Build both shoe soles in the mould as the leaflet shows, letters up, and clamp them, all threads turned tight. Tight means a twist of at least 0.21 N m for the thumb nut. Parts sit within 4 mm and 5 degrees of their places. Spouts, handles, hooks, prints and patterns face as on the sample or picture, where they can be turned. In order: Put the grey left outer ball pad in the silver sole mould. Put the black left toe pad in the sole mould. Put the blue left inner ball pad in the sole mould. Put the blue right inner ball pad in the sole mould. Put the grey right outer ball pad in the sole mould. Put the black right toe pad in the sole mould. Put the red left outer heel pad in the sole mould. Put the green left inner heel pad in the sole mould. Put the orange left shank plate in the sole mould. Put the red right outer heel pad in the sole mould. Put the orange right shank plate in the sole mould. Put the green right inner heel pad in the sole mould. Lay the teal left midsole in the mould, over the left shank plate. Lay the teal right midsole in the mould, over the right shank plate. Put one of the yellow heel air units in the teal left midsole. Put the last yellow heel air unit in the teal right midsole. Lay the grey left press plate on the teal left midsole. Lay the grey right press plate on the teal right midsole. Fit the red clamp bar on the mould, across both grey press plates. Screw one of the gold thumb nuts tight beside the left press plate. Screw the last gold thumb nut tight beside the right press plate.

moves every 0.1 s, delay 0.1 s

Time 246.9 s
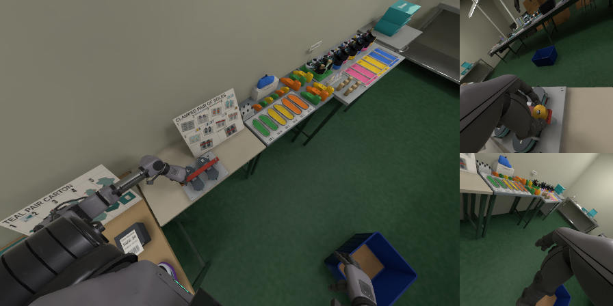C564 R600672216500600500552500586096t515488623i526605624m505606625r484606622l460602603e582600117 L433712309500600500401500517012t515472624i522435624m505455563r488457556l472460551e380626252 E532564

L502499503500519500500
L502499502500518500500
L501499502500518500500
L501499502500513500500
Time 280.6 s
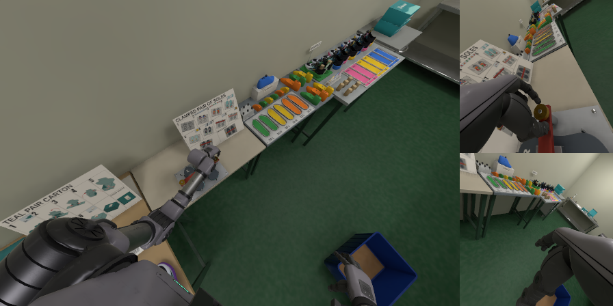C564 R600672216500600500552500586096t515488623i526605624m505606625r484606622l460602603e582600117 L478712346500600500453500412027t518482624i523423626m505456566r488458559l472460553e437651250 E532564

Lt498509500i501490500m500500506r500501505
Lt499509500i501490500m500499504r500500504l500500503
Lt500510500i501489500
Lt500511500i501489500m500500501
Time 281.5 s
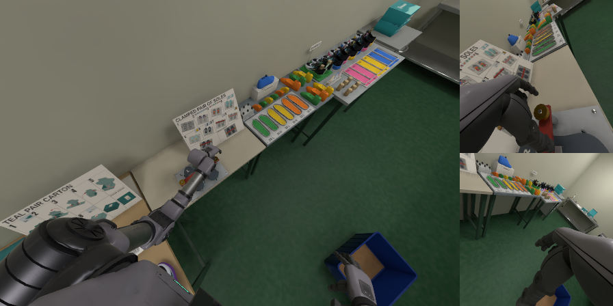C564 R600672216500600500552500586096t515488623i526605624m505606625r484606622l460602603e582600117 L478712346500600500453500412060t515505624i525402626m505456574r489460566l473462559e437651250 E532564

L500491500
L503480496
L507470491
L512462484
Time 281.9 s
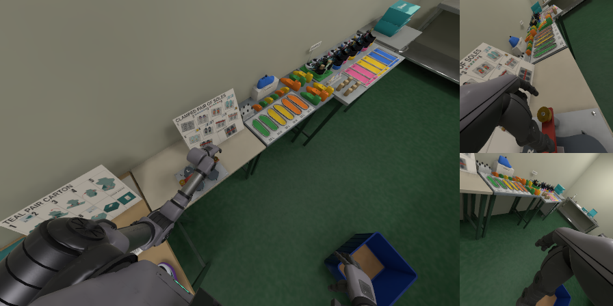C564 R600672216500600500552500586096t515488623i526605624m505606625r484606622l460602603e582600117 L478706345500600500453500412060t515505624i525402626m505456574r489460566l473462559e437651249 E532564

L515461480
L514465483
L508476491
L502487498
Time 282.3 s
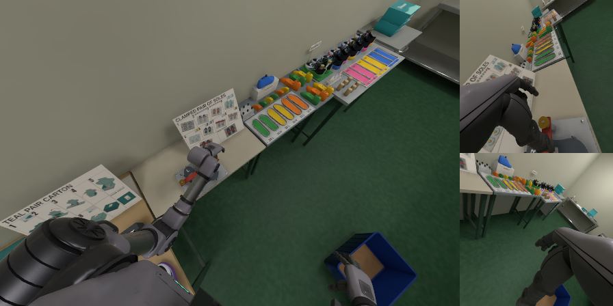C564 R600672216500600500552500586096t515488623i526605624m505606625r484606622l460602603e582600117 L484692338500600501453501411060t515505624i525402626m505456574r489460566l473462559e441652243 E532564

hold
hold
L500500500
hold
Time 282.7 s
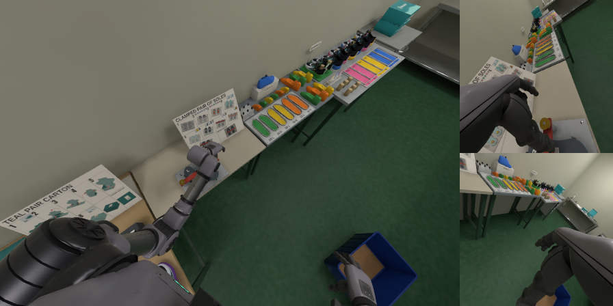C564 R600672216500600500552500586096t515488623i526605624m505606625r484606622l460602603e582600117 L484689338500600500453500412060t515505624i525402626m505456574r489460566l473462559e442652243 E532564

hold
hold
hold
hold
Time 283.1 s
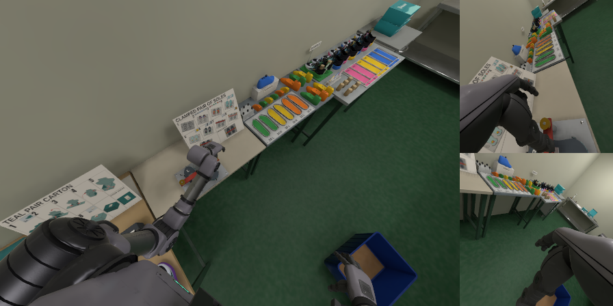C564 R600672216500600500552500586096t515488623i526605624m505606625r484606622l460602603e582600117 L484689338500600500453500412060t515505624i525402626m505456574r489460566l473462559e442652243 E532564

hold
hold
hold
hold
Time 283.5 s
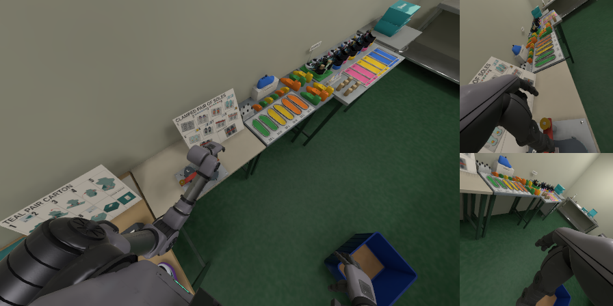C564 R600672216500600500552500586096t515488623i526605624m505606625r484606622l460602603e582600117 L484689338500600500453500412060t515505624i525402626m505456574r489460566l473462559e442652243 E532564

done
